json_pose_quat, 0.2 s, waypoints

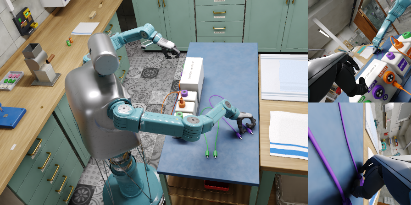R 654 -400 880, 4 -53 -85, 100 7 0, 14, tips 18 26 106, 17 68 108, 6 43 75. L 502 97 1132, 19 -28 -94, -54 77 -34, 14, tips 17 -26 106, 17 -68 107, 6 -44 74. Base. Camera -91 -1164 2158, 23 68 -69, 88 -44 -15
{"right": {"position": [0.654, -0.400, 0.880], "rotation": [0.202, 0.656, 0.702, -0.189], "gripper": 0.014, "thumb": [0.018, 0.026, 0.106], "index": [0.017, 0.068, 0.108], "middle": [0.006, 0.043, 0.075]}, "left": {"position": [0.502, 0.097, 1.132], "rotation": [0.050, -0.295, 0.939, -0.167], "gripper": 0.014, "thumb": [0.017, -0.026, 0.106], "index": [0.017, -0.068, 0.107], "middle": [0.006, -0.044, 0.074]}, "base": [0.000, 0.000, 0.000]}

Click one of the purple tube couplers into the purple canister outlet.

{"right": {"position": [0.653, -0.402, 0.879], "rotation": [0.200, 0.665, 0.693, -0.191], "gripper": 0.008, "thumb": [0.018, 0.031, 0.106], "index": [0.018, 0.063, 0.108]}, "left": {"position": [0.502, 0.096, 1.132], "gripper": 0.015}}
